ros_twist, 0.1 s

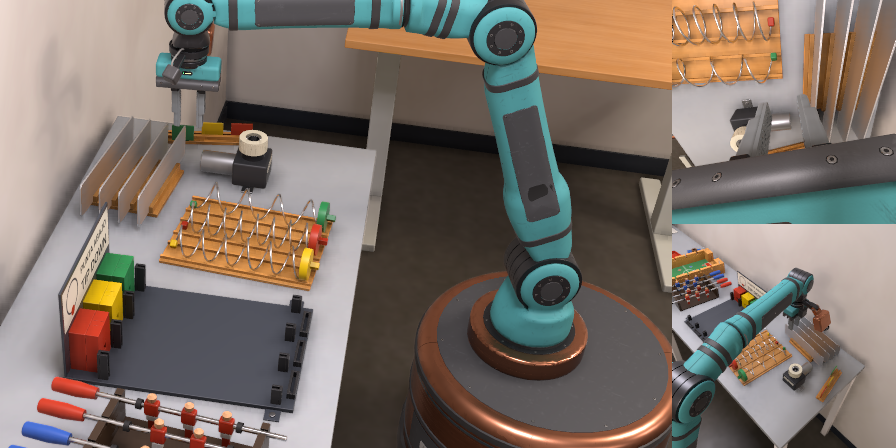R 743 306 992, 0 0 -100, 96 28 0, 30. Base. Camera 51 1907 2013, 20 -79 -58, -95 -30 9

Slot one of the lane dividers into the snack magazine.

twist: {linear: {x: 0.132, y: -0.064, z: -0.049}, angular: {x: -0.01, y: -0.02, z: -0.45}}
gripper: {position: 0.030}
cmd_vel: {linear: {x: 0.000, y: 0.000}, angular: {z: 0.00}}
